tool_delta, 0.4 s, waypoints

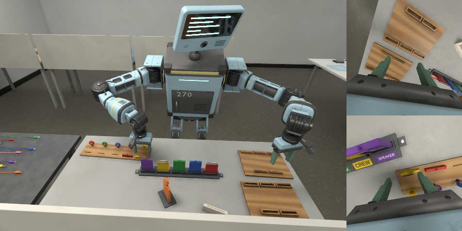R -167 747 761, 1 100 -1, -99 1 10, 70. L 486 620 584, 0 100 0, -98 0 -22, 70. Base. Camera 816, 0 55 83, 100 -1 0

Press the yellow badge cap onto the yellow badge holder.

R498518514500500500500 L500500500501501500500
